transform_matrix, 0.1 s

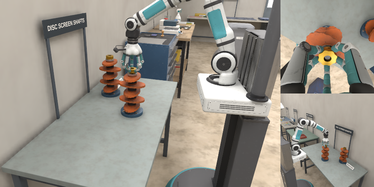R 538 -106 286, 0 0 -100, -40 -92 0, 45, tips 0 -30 145, 30 -9 146, 19 25 146, -19 24 146, -28 -9 146. Base. Camera 333 1154 703, 11 -91 -41, -99 -13 2
matrix: 0.917 -0.400 0.003 0.538 -0.400 -0.917 -0.003 -0.106 0.004 0.001 -1.000 0.286; gripper: 0.045; thumb: 0.000 -0.030 0.145; index: 0.030 -0.009 0.146; middle: 0.019 0.025 0.146; ring: -0.019 0.024 0.146; little: -0.028 -0.009 0.146
base: 0.000 0.000 0.000

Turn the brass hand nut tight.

matrix: 0.638 -0.770 0.000 0.539 -0.770 -0.638 -0.003 -0.107 0.003 0.002 -1.000 0.289; gripper: 0.030; thumb: 0.000 -0.019 0.139; index: 0.011 -0.004 0.137; middle: 0.007 0.011 0.137; ring: -0.007 0.010 0.137; little: -0.011 -0.004 0.137
